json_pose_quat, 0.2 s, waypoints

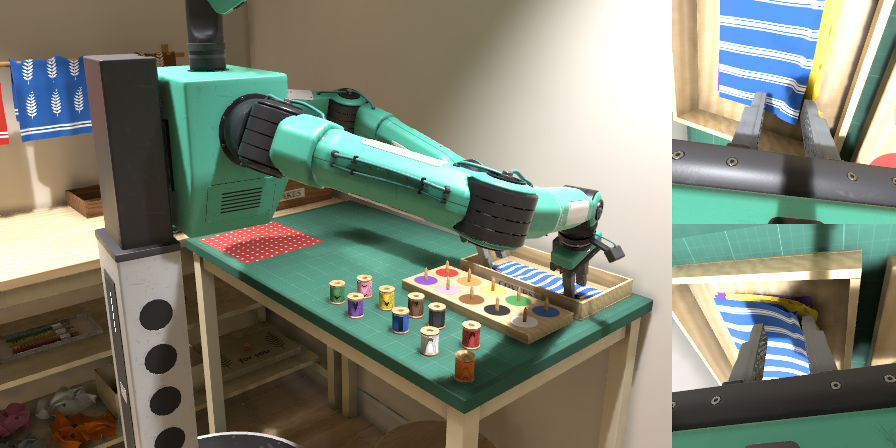R 657 -444 844, 32 18 -93, -93 -11 -34, 34. L 632 -233 845, 35 -11 -93, -94 -10 -34, 34. Base. Camera -410 -1254 1395, 49 81 -31, 85 -52 -2
{"right": {"position": [0.657, -0.444, 0.844], "rotation": [0.173, -0.743, 0.643, -0.063], "gripper": 0.034}, "left": {"position": [0.632, -0.233, 0.845], "rotation": [0.079, -0.722, 0.666, -0.169], "gripper": 0.034}, "base": [0.000, 0.000, 0.000]}

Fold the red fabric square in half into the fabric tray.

{"right": {"position": [0.656, -0.444, 0.846], "rotation": [0.177, -0.743, 0.643, -0.064], "gripper": 0.035}, "left": {"position": [0.630, -0.234, 0.848], "rotation": [0.081, -0.722, 0.665, -0.174]}}
